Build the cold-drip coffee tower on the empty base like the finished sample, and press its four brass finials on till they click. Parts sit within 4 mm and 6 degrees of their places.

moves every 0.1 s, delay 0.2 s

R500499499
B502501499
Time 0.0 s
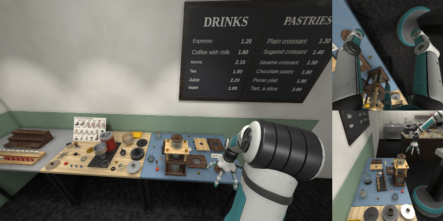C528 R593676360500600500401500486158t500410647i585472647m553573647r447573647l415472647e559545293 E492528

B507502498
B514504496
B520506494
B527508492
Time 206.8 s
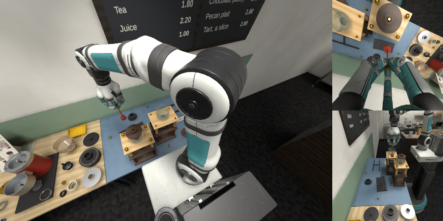C552 R440610347500600500401500515008t500489646i511496646m507509647r493511646l488496646e521532288 E475552

R550491519
R551495517501502499500
R552498516501502499500
R552501515
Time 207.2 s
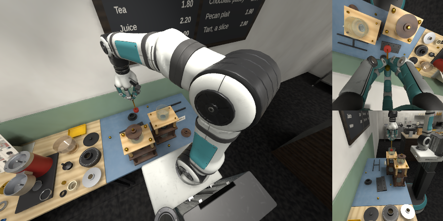C552 R459604357499600499401499517008t500489646i511496646m507509647r493510646l488496646e529531283 E475552

R553503515500501500500
R550506514500501499500
R545510512500501499500
R533514509500501499500i489504493m488486488
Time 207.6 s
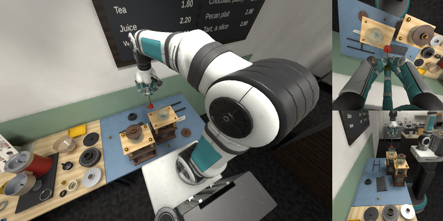C552 R481605364499600500402499519008t500489646i511496646m507509647r493510646l488496646e533530277 E475552

R520517506
R509525503
R503533500
R501540499
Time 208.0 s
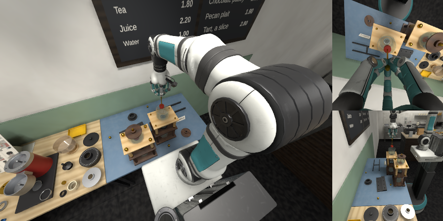C552 R496611368500600499402500520007t500489646i511496646m507509646r493510646l488496646e533530275 E475552

R501543500
R501536500
R501524500
R501511499
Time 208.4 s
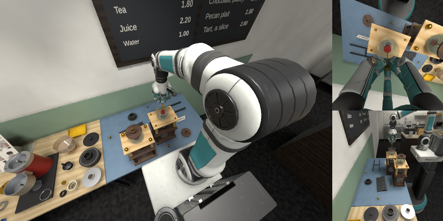C552 R496628368500600499402501520007t500489646i511496646m507509646r492510646l488496646e532530280 E475552

hold
hold
hold
hold
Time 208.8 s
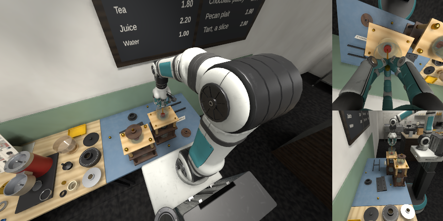C552 R496635368500600500402501520007t500489646i511496646m507509646r492510646l488496646e531530282 E475552

R501501499
R500503499
R500504499
R501505500
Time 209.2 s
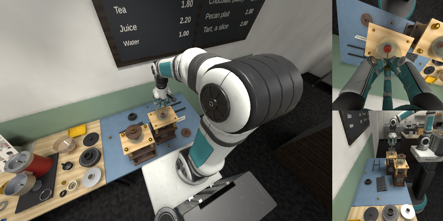C552 R496635368500600500402500520007t500489646i511496646m507509646r492510646l488496646e531530282 E475552

R502505500i490503494r509488491l515506490
R502505499
R501505499
R501505499
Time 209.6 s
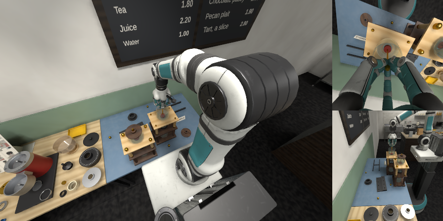C552 R496637368500600500402500520008t500489646i511496646m507509646r493510646l488496646e531531283 E475552

R501504500
R501504500
R501505500
R502505500
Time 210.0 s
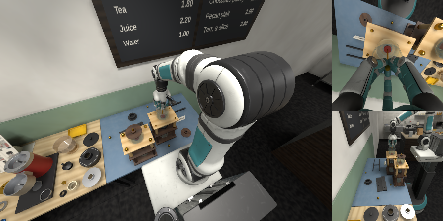C552 R496640368500600500402500520008t500489646i511496646m507509646r493510646l488496646e530531284 E475552

R502505500
hold
hold
R501499500
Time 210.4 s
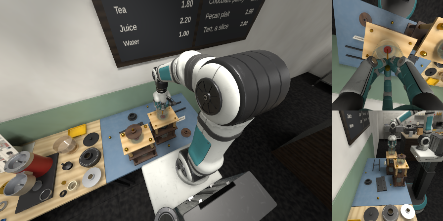C552 R496642368500600500402500520007t500489646i511496646m507509646r493510646l488496646e530531285 E475552

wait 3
Rt500510494i492503495m490487490r508490492l513505491
Rt500504498i496501498m496494496r503496497l506502497
Rt500499500i501500500m500501500r499500500l499500500
hold
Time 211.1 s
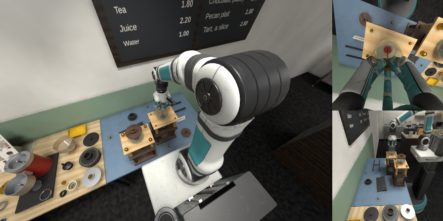C552 R496642368500600500402500520008t500489646i511496646m507509646r493510646l488496646e530531285 E475552

Rt500499500m500501500r500501500
Ri501500500r500501500l500500499
Rt500498499i502499499m501502499r499502499l498499499
Rt500493500i506498500m504506500r496505500l494498500
Rt500490500i510497500m507509499r494508500l490497500
Rt500488501i512496501m507510500r493510501l489496501
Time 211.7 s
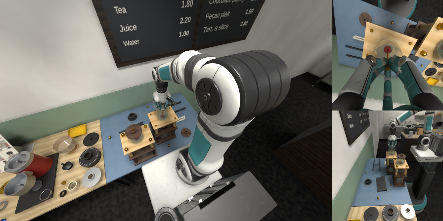C552 R496642368500600500402500520012t500486646i513496646m508511647r492512646l486496646e530531285 E475552

Rt500488500i512496501m507510500r492510501l488496501
Rt500491500i509497501m505507501
Rr497504500
Ri503499500
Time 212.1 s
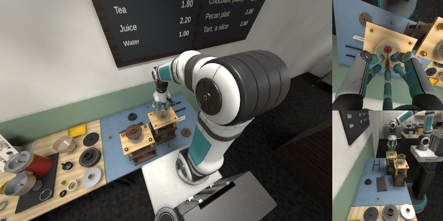C552 R496642368500600500402500520037t500474647i524492646m515521646r485522646l475492646e530531285 E475552

Rm501501500
R501496499
R501490499
R501481499
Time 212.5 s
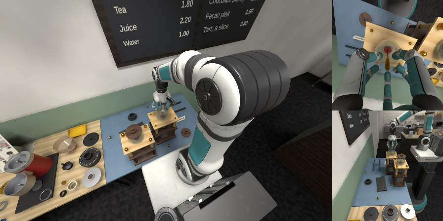C552 R496642368500600500402500520047t500468646i530490646m518525647r482526646l470490647e530531285 E475552

R501473499
R501473499
R502477499
R502486500
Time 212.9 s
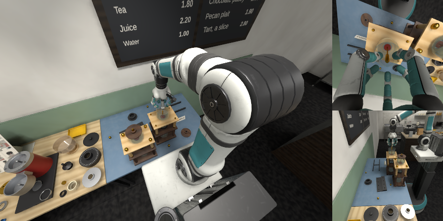C552 R496633368500600500402500520047t500468646i530490646m518526647r482526646l470490647e531530282 E475552

hold
R501499500
hold
hold
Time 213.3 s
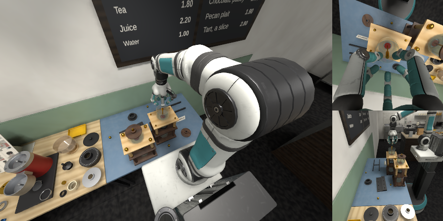C552 R496628368500600500402500520047t500468646i530490646m518526647r482526646l470490647e532530279 E475552

B501507500
B504520499
B506535499
B508547499
B510553499
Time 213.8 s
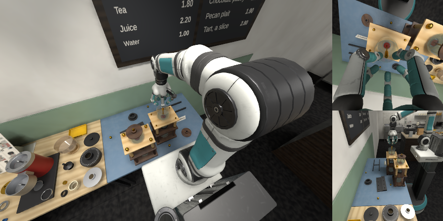C552 R495628367500600500402500520047t500468646i530490646m518526647r482526646l470490647e530531279 E475552

B510553498
B508546498
B506535499
B504520500
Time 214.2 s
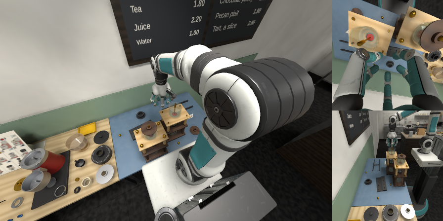C552 R496628368501600500402501520047t500468646i530490646m518526647r482526646l470490647e533530279 E475552

hold
hold
hold
hold
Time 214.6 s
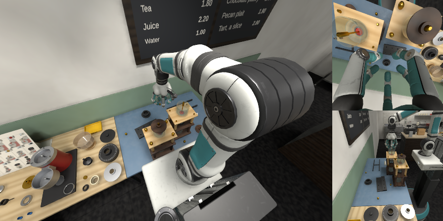C552 R498628368501600500402501521047t500468646i530490646m518526647r482526646l470490647e534530280 E475552

hold
hold
hold
hold
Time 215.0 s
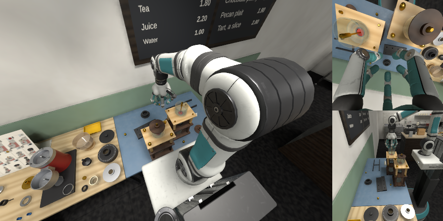C552 R496628368500600500402500520047t500468646i530490646m518526647r482526646l470490647e532530279 E475552

R507494502500501500500
R513490505500502500500
R525492509500503500500
R536497514500504500500
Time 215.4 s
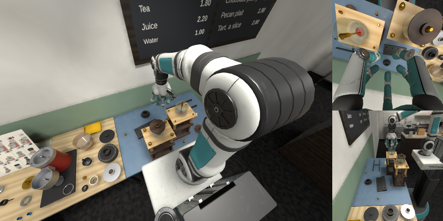C552 R497627368501600500402501521047t500468646i530490646m518526647r482526646l470490647e532530279 E475552

R545501518500506500500
R549505520500507500500
R551508520500507500500
R551510520500508499500
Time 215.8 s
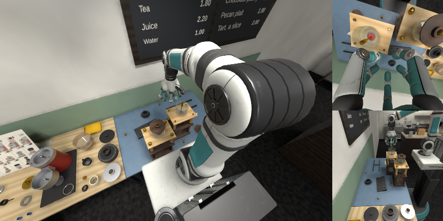C552 R511625374500600499404500527047t500468646i530490646m518526647r482526646l470490647e532530280 E475552

R550512519501509499500
R549516517501509499500
R549521514500509499500
R547525512500509499500
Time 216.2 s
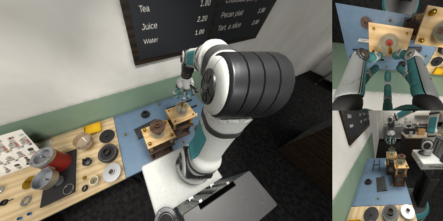C552 R532630382500600499408500538047t500468646i530490646m518526647r482526646l470490647e532531288 E475552

R543529508501509500500
R540532504501510500500
R537536500501510499500
R534540498500510499500
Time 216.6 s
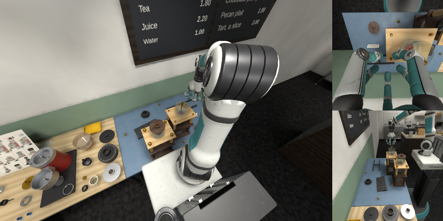C552 R552641388499600499414500551047t500468646i530490646m518526647r482526646l470490647e536533298 E475552

R530544495500510499500
R527546492501510499500
R524547491501510499500
R521548491500509500500
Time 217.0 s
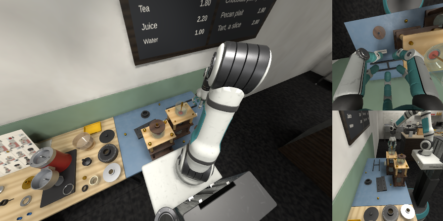C552 R567658387499600499423500563047t500468646i530490646m518526647r482526646l470490647e542536309 E475552

R518550492500509500500
R517551493500509499500
R514551494501509499500
R511551495501508500500
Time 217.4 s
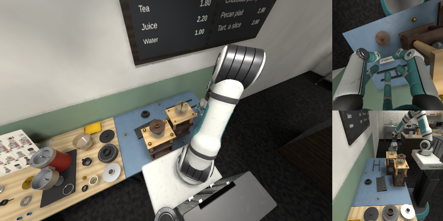C552 R576680384499600499432500574047t500468646i530490646m518526647r482526646l470490647e550543320 E475552

R509552495500508500500
R507552496500507499500
R505550497501506499500
R503546497501506500500
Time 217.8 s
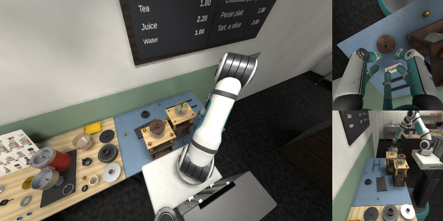C552 R582703382499600499442500582047t500468646i530490646m518526647r482526646l470490647e558554333 E475552

R501535498
R500524498500502499500
R499511499
R499503499
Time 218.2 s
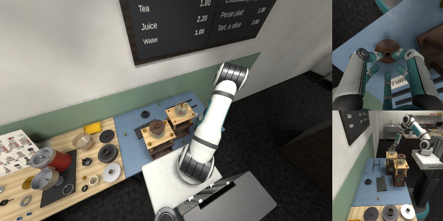C552 R583723381499600500449500586047t500468646i530490646m518526647r482526646l470490647e564568343 E475552

hold
hold
hold
hold
hold
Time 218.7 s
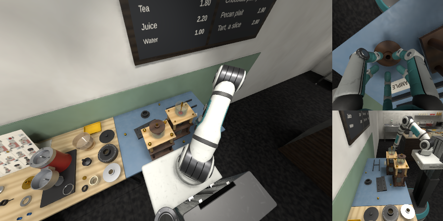C552 R583726381500600500450500586047t500468646i530490646m518526647r482526646l470490647e565570345 E475552

R499499498
hold
R499499499
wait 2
R499506499
R499513499
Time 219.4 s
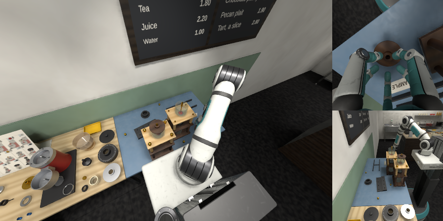C552 R583726381500600500450500586047t500468646i530490646m518526647r482526646l470490647e565570345 E475552

R499517499
R499518499
R500517499
R500513499
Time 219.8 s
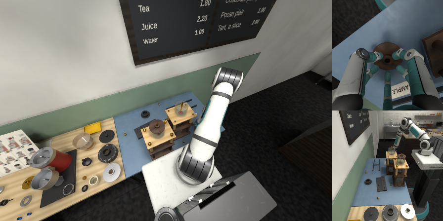C552 R583732381500600499450501586047t500468646i530490646m518526647r482526646l470490647e566574347 E475552

R500507498
hold
hold
hold
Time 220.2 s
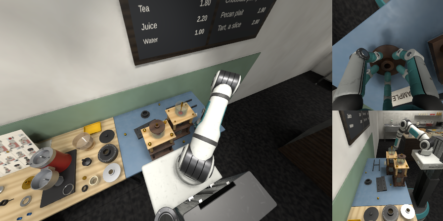C552 R583737381500600500450500586047t500468646i530490646m518526647r482526646l470490647e567579349 E475552

Rt500501500i499500500m499498500r500499500l502501500
Rt500505500i495502500m497496500r502496500l505502500
Rt500508500i492503500m495493500r505493500l509503500
Rt500510500i490503500m494491500r506491500l505502500
Rt500504500i495502500m497496500r503496500l506502500
Rt500505500i495502500m497496500r503496500l505501500
